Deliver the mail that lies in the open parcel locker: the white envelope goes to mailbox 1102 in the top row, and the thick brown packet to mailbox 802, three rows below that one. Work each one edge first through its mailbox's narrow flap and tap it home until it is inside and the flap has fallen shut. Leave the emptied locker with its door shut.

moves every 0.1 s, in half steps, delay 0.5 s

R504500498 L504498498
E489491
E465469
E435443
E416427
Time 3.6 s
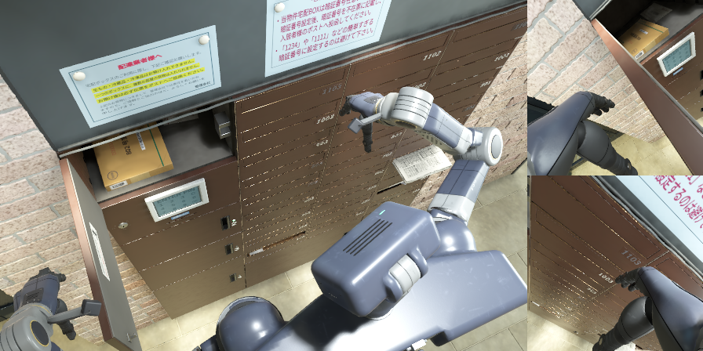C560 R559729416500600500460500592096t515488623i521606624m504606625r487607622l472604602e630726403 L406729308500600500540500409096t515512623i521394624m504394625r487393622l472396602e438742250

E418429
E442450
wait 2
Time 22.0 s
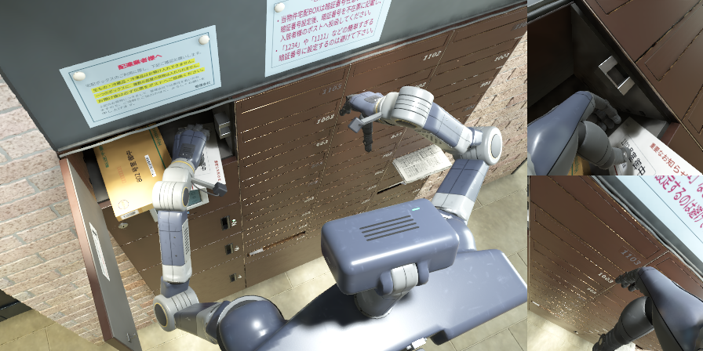C560 R559729416500600500460500592096t515488623i521606624m504606625r487607622l472604602e630726403 L463755420506583555486555418038t515484625i521431625m504431625r488430622l472428609e451787321

L502498392502494499500
L504498391502496499500
L508498394
L507500396500498500500e524524446
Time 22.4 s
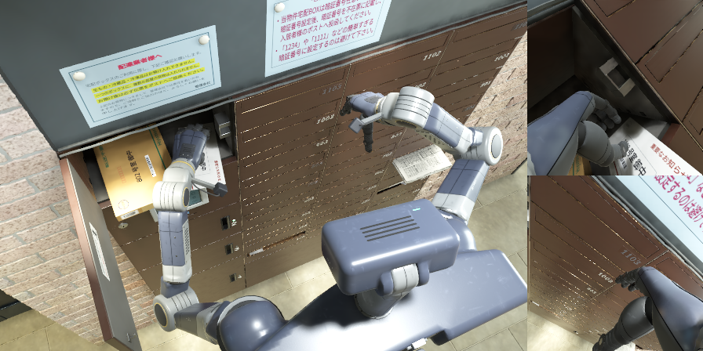C560 R559729416500600500460500592096t515488623i521606624m504606625r487607622l472604602e630726403 L463755419505583556486556418031t516476624i521431625m504431625r488430622l472428609e451787321

L509502396
L509500403
L506500437
hold
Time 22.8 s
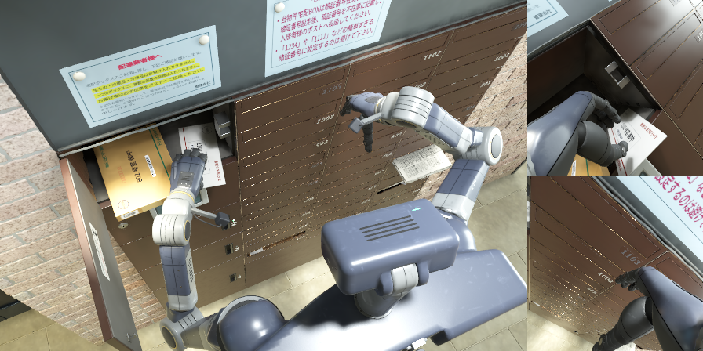C560 R559728416500600500460500592096t515488623i521606624m504606625r487607622l472604602e630726403 L463755398504581558490558419031t516476624i521431625m504431625r488430622l472428609e456795309

hold
hold
hold
hold
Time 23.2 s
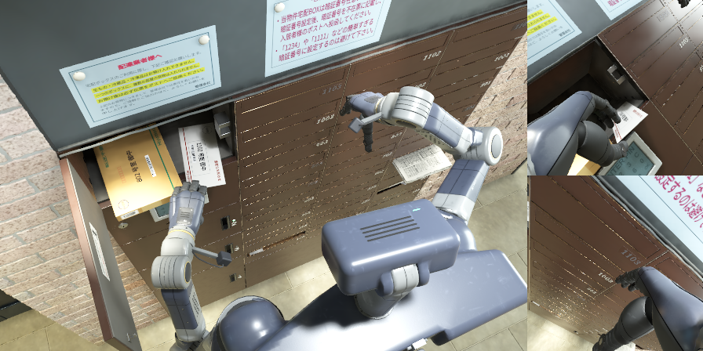C560 R559729416500600500460500592096t515488623i521606624m504606625r487607622l472604602e630726403 L465755376503581559491559420031t516476624i521431625m504431625r488430622l472428609e463800298

R502504494 L502502494
R501512496e500514500 L501512496e500514500
R501522498e500524500 L501522498e496524501
R501530498e498532499 L501530498e496532501
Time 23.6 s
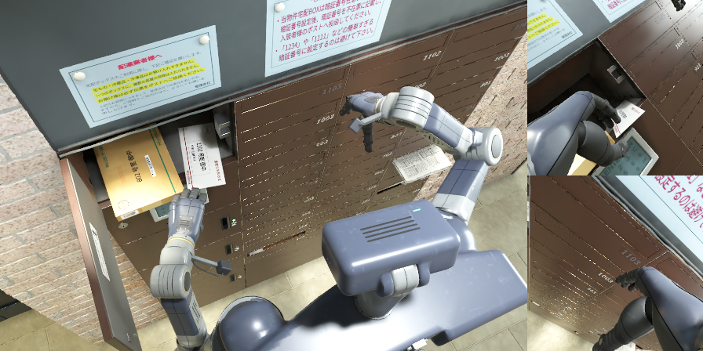C560 R559729416500600500460500592096t515488623i521606624m504606625r487607622l472604602e630726403 L465755373503581558491558419031t516476624i521431625m504431625r488430622l472428609e463801297

R501536498e500538500 L501538498e502538501
R501544498e500546500 L501546498e509546498
R501550496e502550501 L501548498e513548498
R501544496e500544500 L501542496e507542498
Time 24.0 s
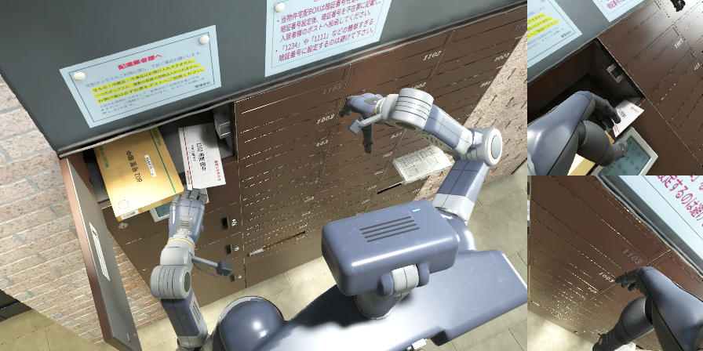C560 R559730416500600500460500592096t515488623i521606624m504606625r487607622l472604602e630728403 L465756373503581558491558419031t516476624i521431625m504431625r488430622l472428609e464802297

R503538497e500538500 L501538496e500538500
R501536498e500540500 L501538496e500540500
R501536498e498538501 L501536498e498538501
R501536498e500538500 L501538498e500538500
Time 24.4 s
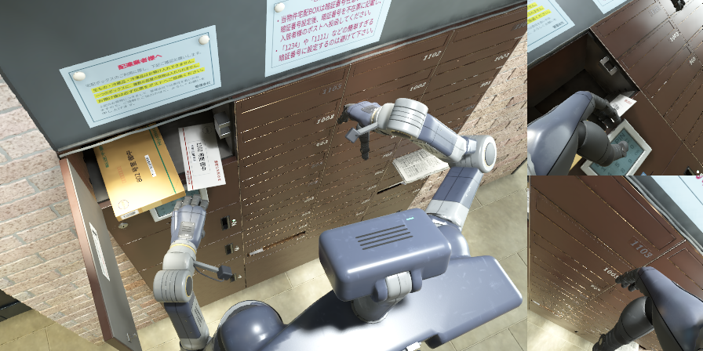C560 R559739416500600500460500592096t515488623i521606624m504606625r487607622l472604602e630736403 L465765374504581558491558419031t516476624i521431625m504431625r488430622l472428609e465811297

R501536496e500538500 L501538498e498538499
R501538496e500540500 L501538498e500540500
R501538496e500540500 L501536498e499538502
R501536498e500538500 L501536496e499538502
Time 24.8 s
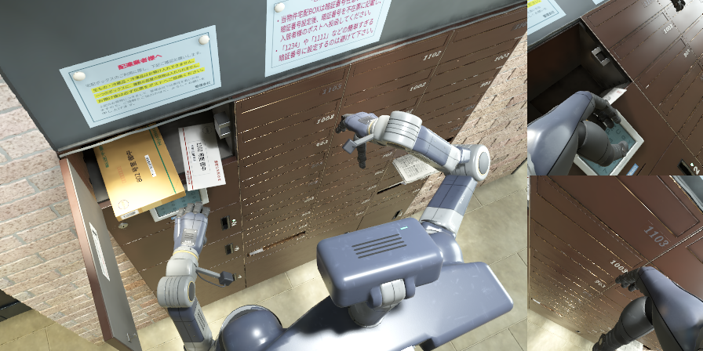C560 R559748416500600500460500592096t515488623i521606624m504606625r487607622l472604602e630746403 L465775373504581558491558419031t516476624i521431625m504431625r488430622l472428609e466820297

R501536498e498538499 L501536496e498538501
R501538498e500540500 L501538498e500540500
R501536498e500538500 L501538498e498538499
R501538496e500540500 L501538498e500540500
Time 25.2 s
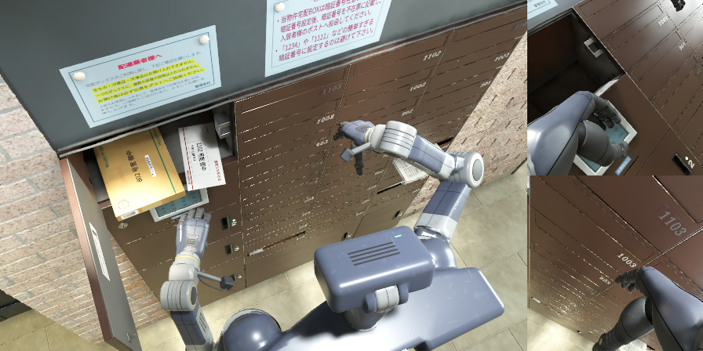C560 R559757416500600500460500592096t515488623i521606624m504606625r487607622l472604602e630754403 L465783374504581558491558419031t516476624i521431625m504431625r488430622l472428609e466829297

R501536496e498538501 L501536498e498538501
R501536498e498538501 L501536498e498538501
R501536498e500538500 L501536498e498538501
R501536498e500538500 L499536498e498538501
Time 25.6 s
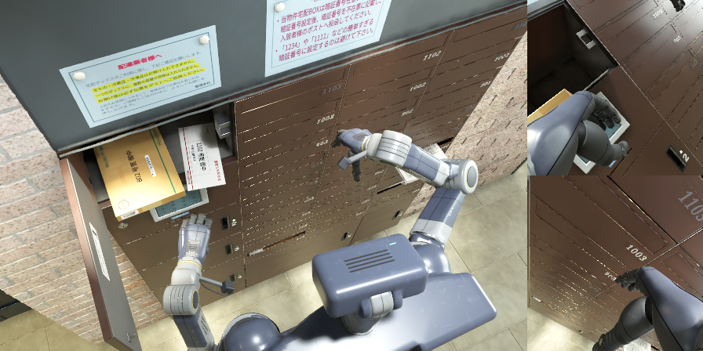C560 R559765416500600500460500592096t515488623i521606624m504606625r487607622l472604602e630763403 L465791373504581558491558419031t516476624i521431625m504431625r488430622l472428609e466837297

R501536498e500538500 L501536496e498538499
R501538496e500540500 L501538496e501540498
R501538496e500540500 L501538498e500540500
R501536498e498538499 L501536498e498538501
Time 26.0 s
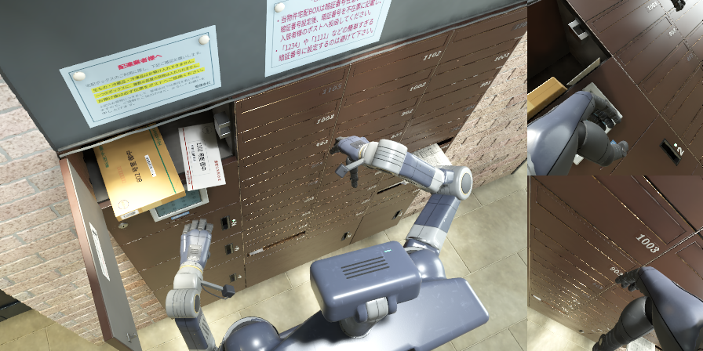C560 R559774416500600500460500592096t515488623i521606624m504606625r487607622l472604602e630772403 L465801374504581558491558419031t516476624i521431625m504431625r488430622l472428609e466846297

R501532498e498536501 L501532498e493536502
R501526498e498530501 L501526498e482530503
R499516498e498520499 L501516498e484520504
R499506496 L501506498e495510503
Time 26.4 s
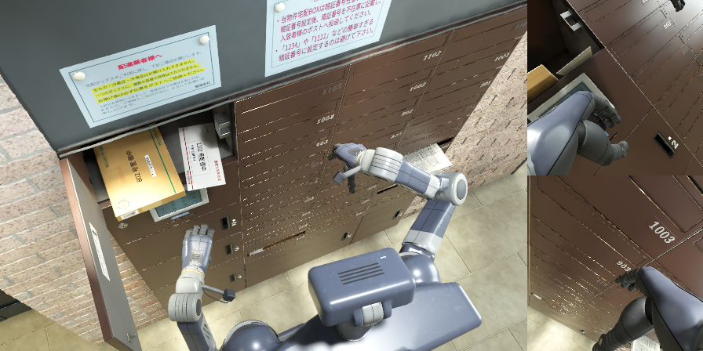C560 R559783416500600500460500592096t515488623i521606624m504606625r487607622l472604602e630780403 L465809373503581558491558419031t516476624i521431625m504431625r488430622l472428609e466854297

Le502502501
hold
hold
hold
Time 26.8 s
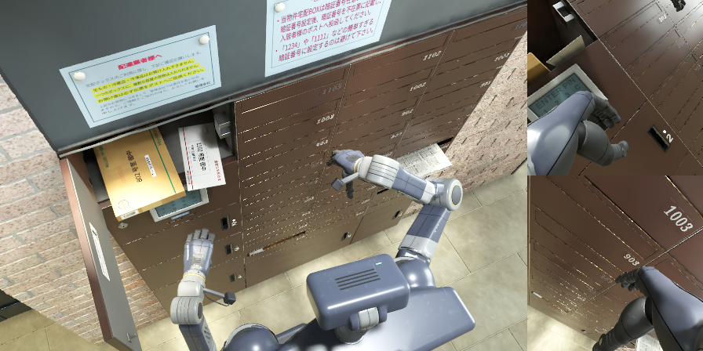C560 R559790416500600500460500592096t515488623i521606624m504606625r487607622l472604602e630788403 L465816373504581558491558419031t516476624i521431625m504431625r488430622l472428609e464862297

R483504495511490505500t500506501i500494501m500493500r500493500l500495503e515498492 L466484467514498496500t499494500i500505500m500505500r500506500l500505500
R465508490522480510500t500512501i500488501m500488500r500488500l500491505e525496484 L433470435526496491500t499490500
R461508485526476512500t500512501i500487501m500488500r500488500l500491504e522512490 L422464424531496488500t500496500i500505500m500505500r500506500l500505500
R460508487526476512500t500513500i500488500m500488500r500488500l501490504e507524498 L421464425531498488500t500496500i500505500m500505500r500505500l500505500
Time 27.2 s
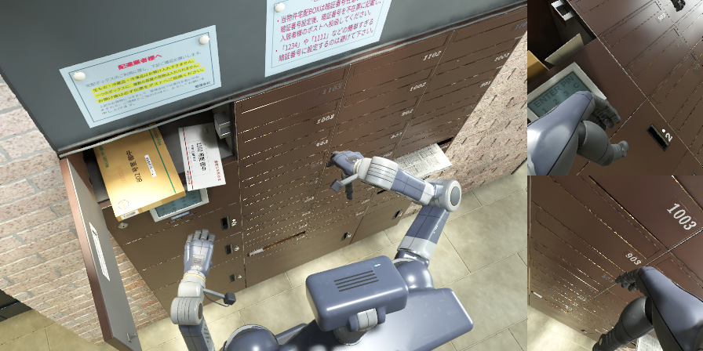C560 R559791416500600500460500592096t515488623i521606624m504606625r487607622l472604602e630789403 L465817373504581558491558419031t516476624i521431625m504431625r488430622l472428609e463863297

R459510490524476511500t500512500i500489500m500488500r500488500l501492503 L421464427529498487500t500497499i500503499m500501499
R459512490524476511500t500512500i500489500m500488500r500488500l500487502 L420466429529498487500t501486496i500507498m500503499l500503500
R461512491525478513500t500513500i500489500m500488500r500488500l500486501 L422466430529498487500t500498500i500502500m500501500
R463510490525478513500t500511500i500488500m500488500r500488500l500489500 L422462430527500487500t501491497i500506499m500504499
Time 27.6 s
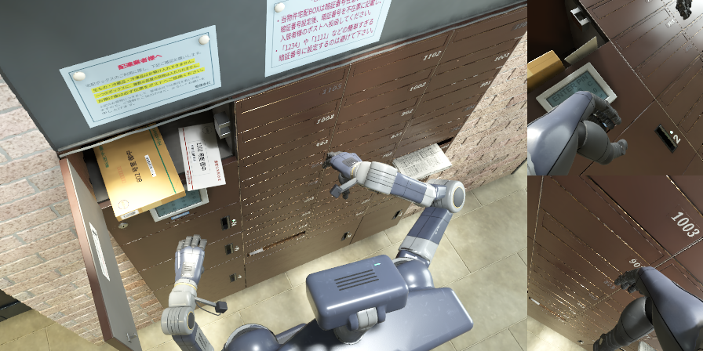C560 R555792416496600508453491588090t515494624i521599626m504600625r488600622l472600605e632788401 L458814367505575566494566425023t515472624i521434625m504434625r487434622l472432609e466865294

R463510490526476512500t500510500i500488500m500488500r500488500l500490499 L426458431525502486500t500506502i500498501m500501501
R462510489526476512500t500509500i500489500m500488500r500489500l500490500 L428454433522502488500t500496499i500502499m500501500
R461510491525478513500t500509500i500494500m500495500r500495500l500496500 L430448438519502491500t499506502i500497501m500499501e450466479
R463510491525480513500t500503500i500496500m500496500r500496500l500496500 L435442442517502492500e446458476
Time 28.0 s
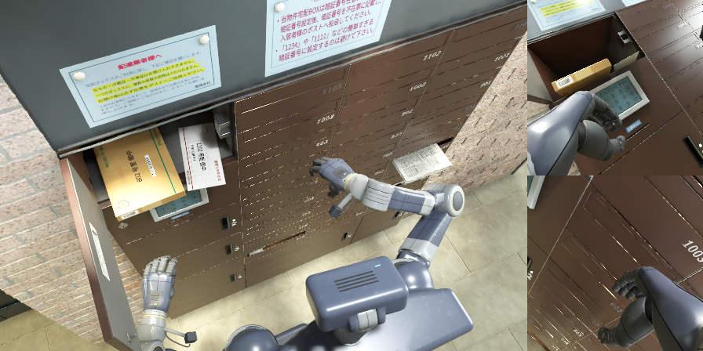C560 R546794414485596525439471574060t515509624i521584626m504585625r488585622l473587610e633795401 L440805352511557581503581442012t515465623i521440625m504438625r487439622l472436609e467865290

R463508490525482513500t500503500 L446432447514502496500e443452480
R463502485525482515500t500504499i500496499m500497499 L459422453511502497500e443448480
R464496481524486517500t500502500i500499500m500499500 L474412459507500496500
R462488479526490520500 L489402466505500497500
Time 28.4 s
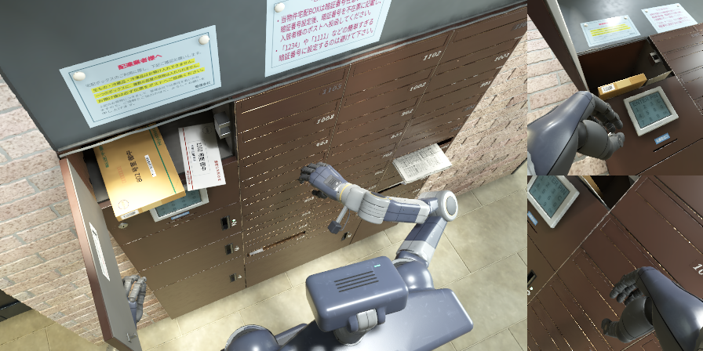C560 R536796413471587539431452555032t515522625i521569626m504570625r488570622l472572609e632806401 L423795337516539590511590459007t515463623i521442625m504440625r488439622l472437609e459861288

R462480474527494520500i500502500 L499398468504500499500
R463474471527498522500i500501500e450534507 L502404471504498499500
R461468468526502524500 L503440482504498499500
R462462466526504524500 L504480495
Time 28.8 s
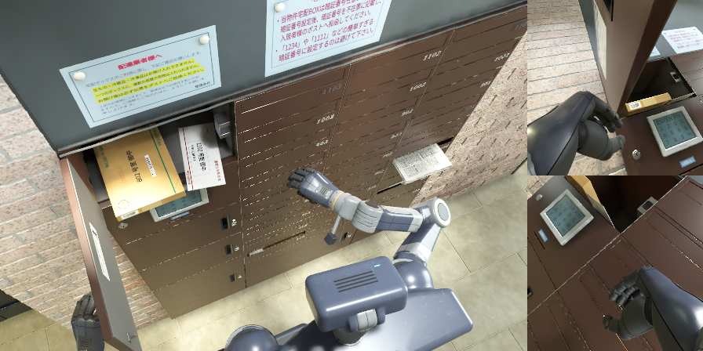C560 R528797411458576549430438536024t515527625i521565626m504566625r488566622l472568609e631818399 L412782327520529594514594468011t515466624i521440625m504440625r488439622l472437609e447850282

R461460468526504524500 L502498501
R461462468526504524500
R459464468526504524500
R459464468526506524500e427522492
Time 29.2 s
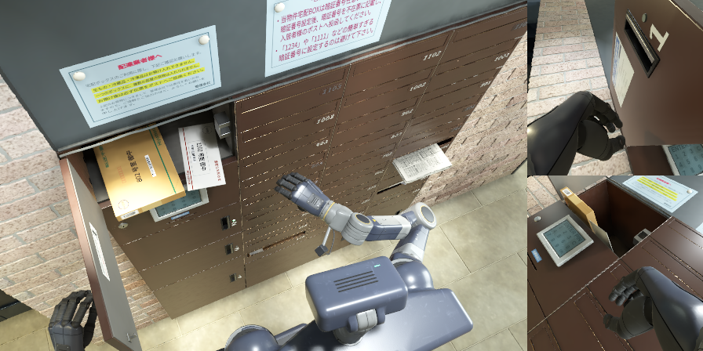C560 R517793406443555561440421515022t515528625i521565625m504565625r488566622l472568609e622827400 L409758318520525595516595471011t515466624i521440625m504440625r488439622l472437609e436836278

R457466469523512521500e419512493
R454470470519516520500e409506491
R450474471517520520500e404500487
R448478471513524518500e399492483
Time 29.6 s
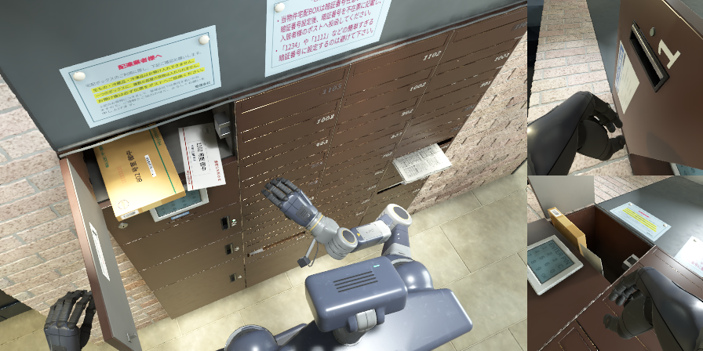C560 R508785400437534570454411502022t515528625i521566626m504565625r488566622l472568609e605835401 L408755318520524595516595472011t515466624i521440625m504440625r488439622l472437609e435835278

R448478472512528518500e396482478
R445480474510530517500
R443484473508530515500
R443484473510530515500
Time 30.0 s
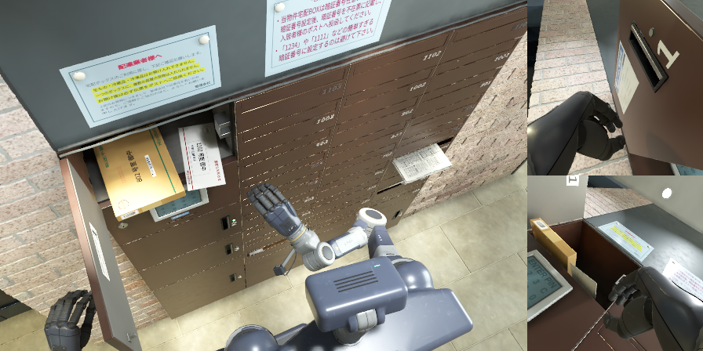C560 R497776393440508579470406487022t515528625i521566626m504565625r488566622l472568609e587838399 L409755318520524595516595473011t515466624i521440625m504440625r488439622l472437609e435835278

R443484473511532513500
R446484476509530511500
R469490485506518508500
hold
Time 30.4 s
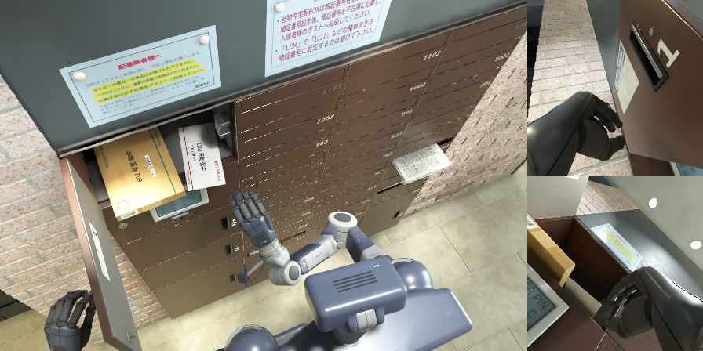C560 R484771387457494590479404484022t515528625i521566626m504565625r488566622l472568609e563835394 L409756318520524595516595473011t515466624i521440625m504440625r488439622l472437609e435835278

hold
hold
hold
hold
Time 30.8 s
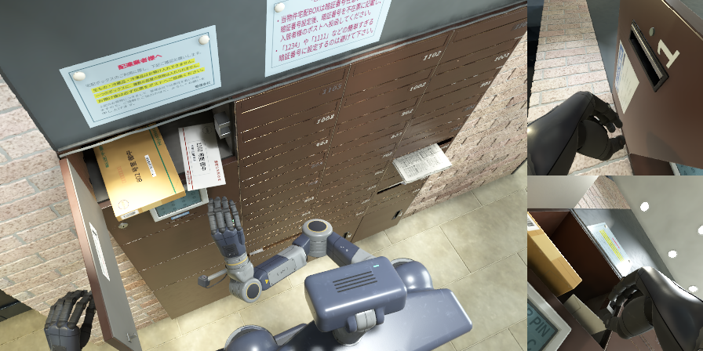C560 R472767382481484597485403481022t515528625i521566626m504565625r488566622l472568609e544827384 L409755318520524595516595473011t515466624i521440625m504440625r488439622l472437609e435835278

hold
R503498497
R505498497
hold
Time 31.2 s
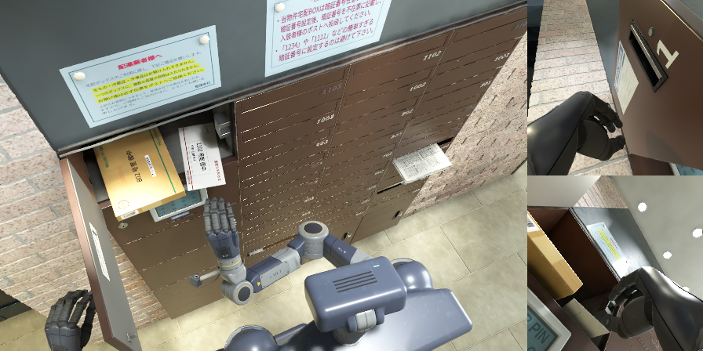C560 R471767382484483597486403480022t515528625i521566626m504565625r488566622l472568609e543827383 L409755318520524595516595472011t515466624i521440625m504440625r488439622l472437609e435835278

hold
hold
R496500522
R489500547e512492518
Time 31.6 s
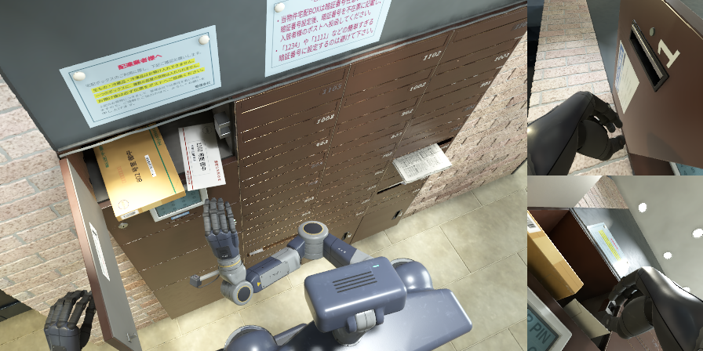C560 R471767381483483597486403480022t515528625i521566626m504565625r488566622l472568609e543827383 L408756318520524595516595473011t515466624i521440625m504440625r488439622l472437609e435835278

R487500559e515490521
R488502557e513492518
R486500554
R488500549
R494500529
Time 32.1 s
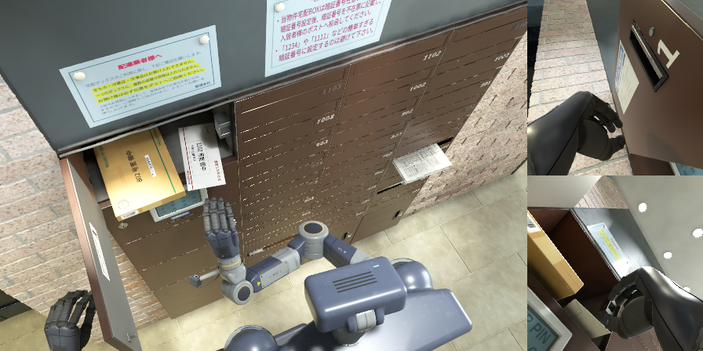C560 R470767383483483597486403480022t515528625i521566626m504565625r488566622l472568609e543827383 L409755318520524595516595473011t515466624i521440625m504440625r488439622l472437609e435835278

R500498508
hold
Rt500505500i500495500m500495500r500495500l500496500
Ri500494500l500495500
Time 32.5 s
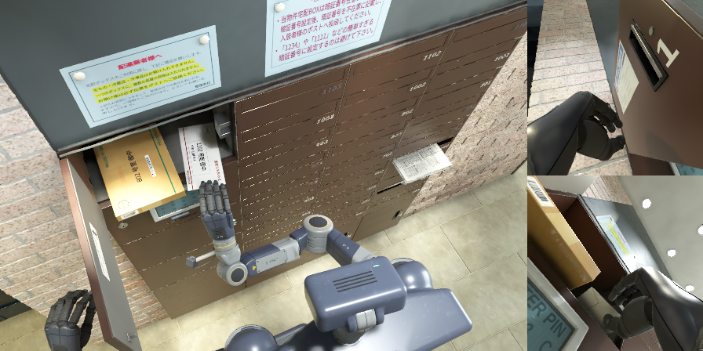C560 R466767396483483597486403480022t515528625i521566626m504565625r488566622l472568609e546825387 L409756318520524595516595472011t515466624i521440625m504440625r488439622l472437609e435835278

R504500499t500505500i500494500m500494500r500494500l500495500
Rt500505500i500494500m500494500r500494500l500495500
Rt500505500i500494500m500494500r500494500l500495500
Rt500505500i500494500m500494500r500494500l500495500
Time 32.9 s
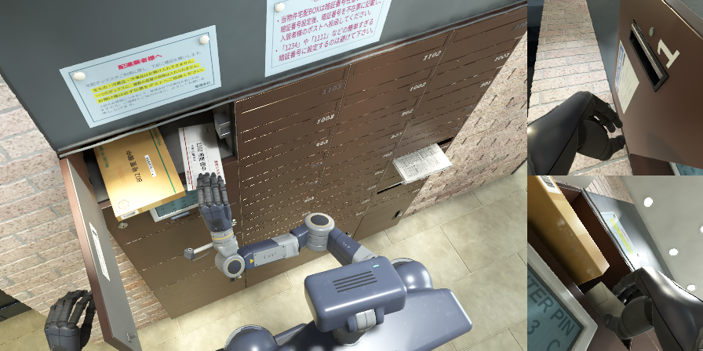C560 R465767400483483597486403480022t515528625i521566626m504565625r488566622l472568609e547824388 L409755318520524595516595473011t515466624i521440625m504440625r488439622l472437609e435835278

Rt500505500i500494500m500494500r500494500l501495500
Rt500505500l501495500
Rt500501499i500497499m500499499r500496500l500494500
Rt501516493i499490495m500497497r500495500l500493500
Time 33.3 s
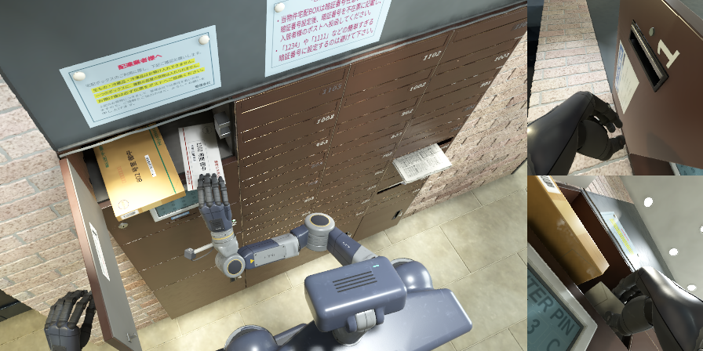C560 R465767400483483597486403480010t515534625i521559626m504559626r488559622l472562609e547824388 L409755318520524595516595473011t515466624i521440625m504440625r488439622l472437609e435835278

Rt504531484i498483491m501493495
Rt506541476i498480489m501490495
R503496497t506539477
R504488493t505537478i495478488
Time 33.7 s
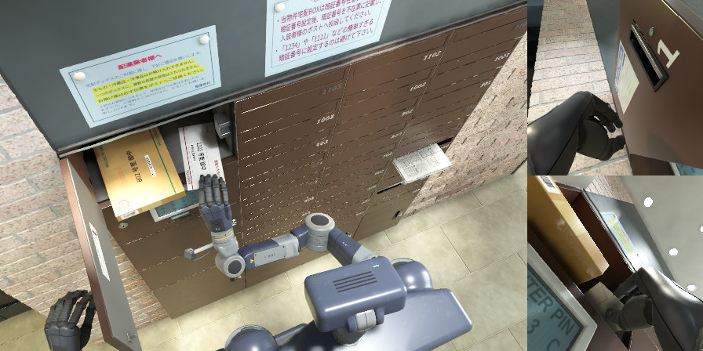C560 R465767400483483597486403480000t515538625i521553627m504552626r487552622l473556609e547824388 L409755318520524595516595473011t515466624i521440625m504440625r488439622l472437609e435835278

R508478486t504535480m500488494
R517470470i497476487m500488493
R522468459
R517480471
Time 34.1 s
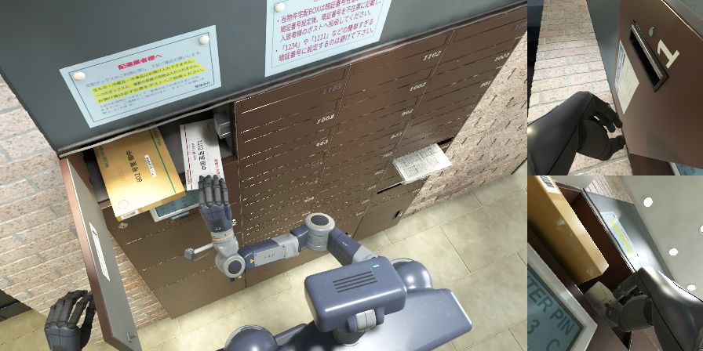C560 R465767400483483597486403480000t516541624i524551626m505551624r487547622l472549609e547824388 L409755318520524595516595473011t515466624i521440625m504440625r488439622l472437609e435835278

R507492490
Ri497477488m496487492
R504500501
R507496496502498501500
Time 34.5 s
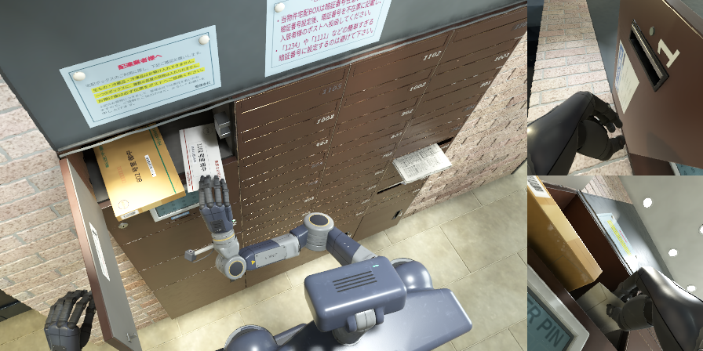C560 R466764398483483597486403480000t516543623i521552626m507552625r487547622l472549609e546823388 L409756318520524595516595473011t515466624i521440625m504440625r488439622l472437609e435835278

R528476475507486496500
R551456452511474491500t505535480m496486492
R562448445513470491500e540494536
R562446445514470494500e538486536
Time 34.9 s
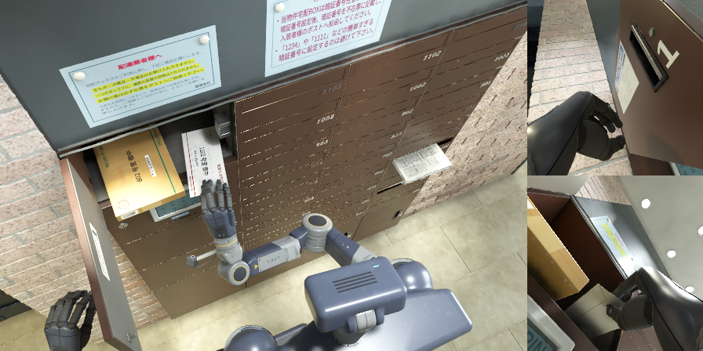C560 R468761393483483597486403480000t516542623i522552626m509552625r487547622l472549609e545823387 L409755318520524595516595473011t515466624i521440625m504440625r488439622l472437609e435835278

R560446444514470494500e533480530
R560448444514470494500
R560448449516472494500
R561448455515474498500
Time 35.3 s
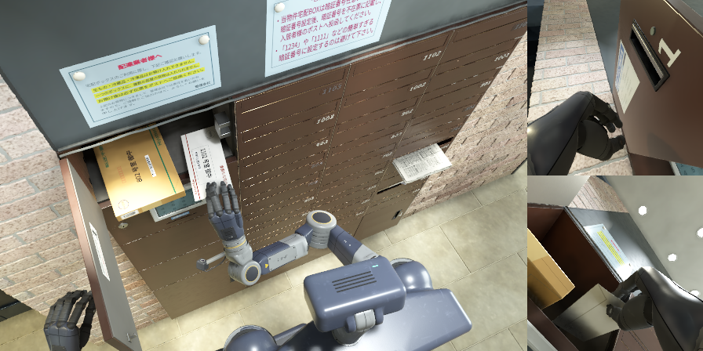C560 R473756388473479594485405474000t516542623i521552626m508552625r487547622l473549609e549823391 L408756318520524595516595473011t515466624i521440625m504440625r488439622l472437609e435835278

R567446469510476501500
R575448486507480504500t507534480e546474530
R581450507504484509500e556480529
R585450522499488512500e559486525
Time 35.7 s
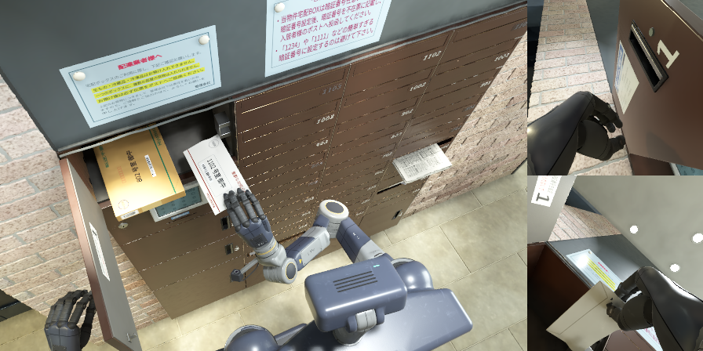C560 R485744375451472582487409461000t515543623i521552626m506552625r487547622l473549609e557820398 L409755318520524595516595473011t515466624i521440625m504440625r488439622l472437609e435835278

R589450530496490513500
R591452532496492513500
R590452534496492513500
R592450535496492513500e571494512
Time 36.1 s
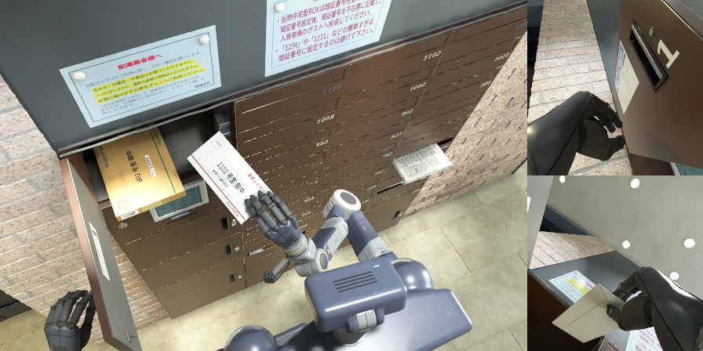C560 R499732368437465569495413451000t515543623i521552626m506552625r487547622l473549609e566814404 L409755318520524595516595473011t515466624i521440625m504440625r488439622l472437609e435835278

R593452531495494511500m499485491e574486511
R594454529495496509500e576484505
R595458525493500509500e583476501
R598460522492506506500e588468496
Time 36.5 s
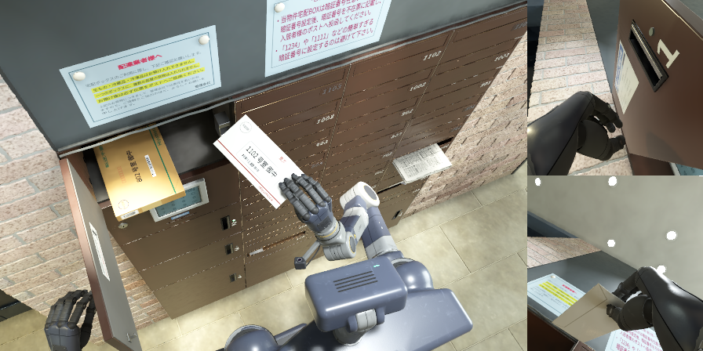C560 R518721374434461564507412453000t516543623i521552626m506552625r487547622l473549609e579812409 L409755318520524595516595473011t515466624i521440625m504440625r488439622l472437609e435835278

R599462516493510502500
R600464514494512500500
R601466512492514500500
R601468512491514502500
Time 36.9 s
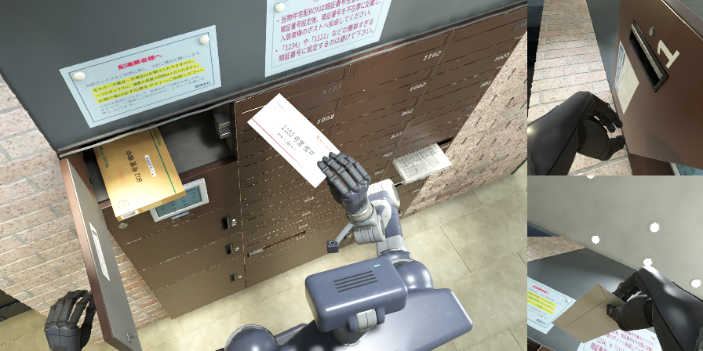C560 R538711381434458562516411457000t516543623i521552626m505552625r487547622l473549609e596809411 L409755318520524595516595473011t515466624i521440625m504440625r488439622l472437609e435835278

R598474515491512502500
R595484523492512500500e575512455
R591502532492512498500t507533481
R586518539492510498500
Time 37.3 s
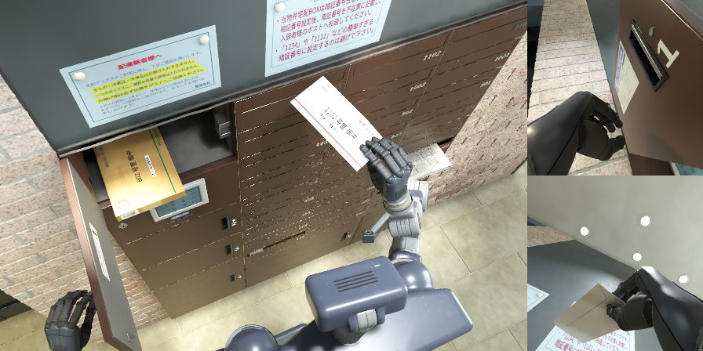C560 R559702385439460569516409461000t516543623i521552626m505552625r487547622l473549609e617802408 L409755318520524595516595473011t515466624i521440625m504440625r488439622l472437609e435835278

R582530547492510498500
R581538552493510496500
R581542552493508496500
R579542552491508495500
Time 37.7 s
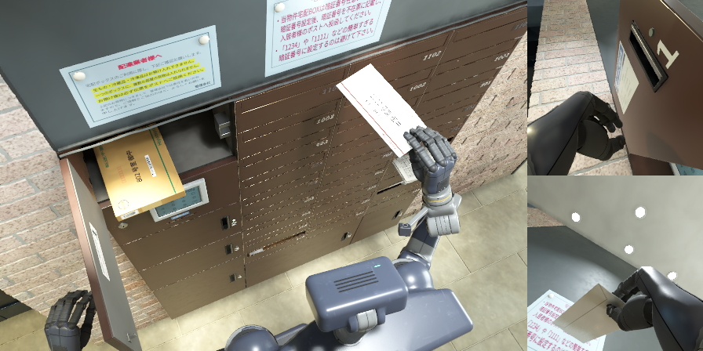C560 R581697390447465577512407466000t516543623i521552626m505552625r487547622l473549609e636800399 L409755318520524595516595473011t515466624i521440625m504440625r488439622l472437609e435835278

R579540552491510495500
R574538548493510496500
R546524528
R514508508
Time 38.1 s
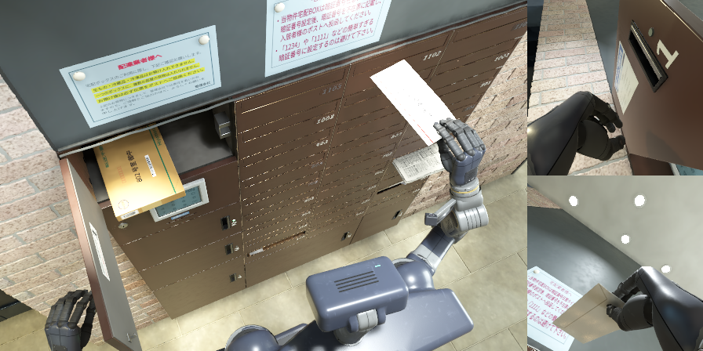C560 R600703400452471583507405470000t516542623i521552626m505552625r487547622l473549609e645814389 L409755318520524595516595472011t515466624i521440625m504440625r488439622l472437609e435835278

hold
Rt507533482m500484490
hold
hold
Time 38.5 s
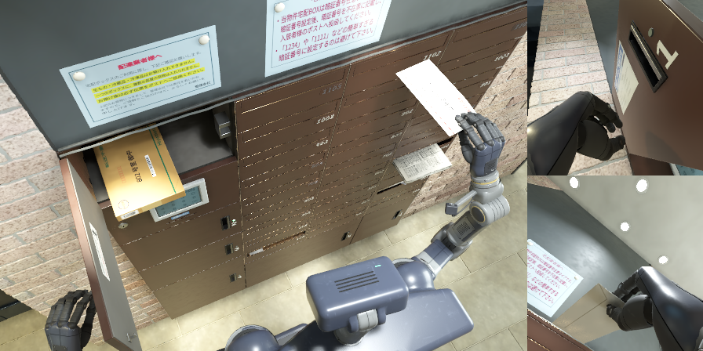C560 R617713412457477588502403476000t516542623i521552626m505552625r487547622l473549609e647826382 L409755318520524595516595473011t515466624i521440625m504440625r488439622l472437609e435835278

R491498516498498501500
R477498535496496505500e490498514
R471498542496496505500
R472498540497498503500
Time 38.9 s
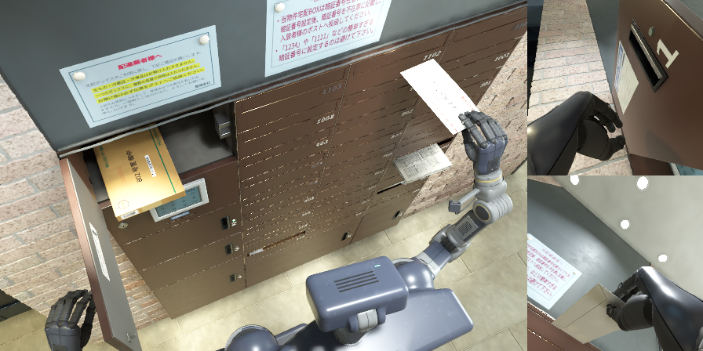C560 R619714413458478588502403476000t516542623i521552626m505552625r487547622l473549609e646827382 L409755318520524595516595473011t515466624i521440625m504440625r488439622l472437609e435835278

R472496538498502501500
R471496542498504499500
R470498547498504499500
R468502555496504499500
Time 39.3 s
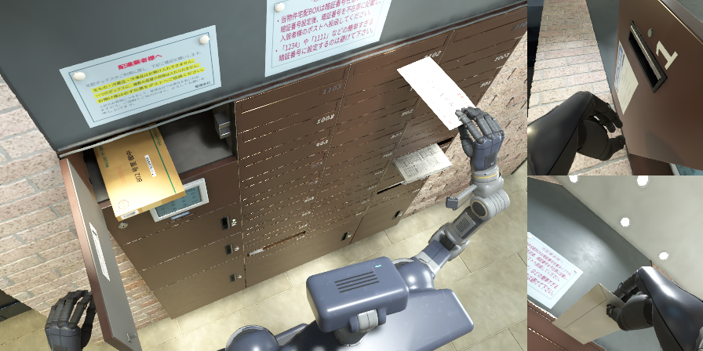C560 R616714417457479588504403478000t516542623i521552626m505552625r487547622l473549609e645827383 L409755318520524595516595473011t515466624i521440625m504440625r488439622l472437609e435835278

R465504565
R462504568499502498500
R461504570497504497500
R461504570496504499500
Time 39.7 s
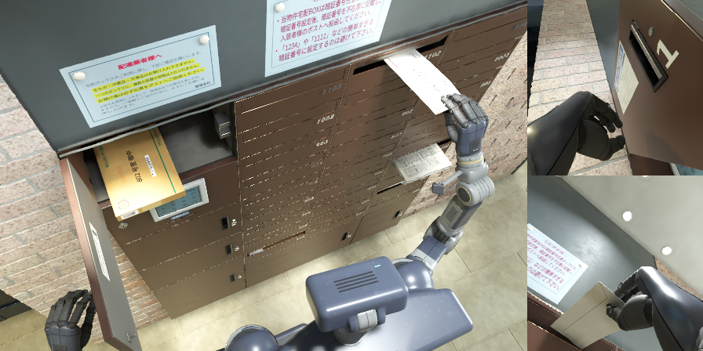C560 R610713427458480588504402480000t516542623i521552626m505552625r487547622l473549609e641826388 L409755318520524595516595473011t515466624i521440625m504440625r488439622l472437609e435835278

R461504570498504499500
R465504565498504499500
R481502538
R495500511
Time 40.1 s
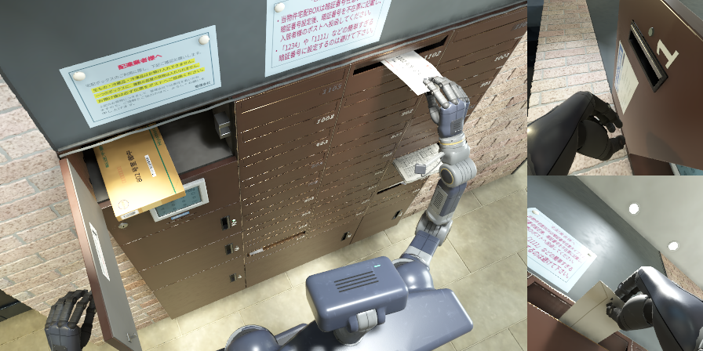C560 R601714442459483590503402482000t516542623i521552626m505552625r487547622l473549609e634825394 L409755318520524595516595472011t515466624i521440625m504440625r488439622l472437609e435835278

hold
hold
hold
hold
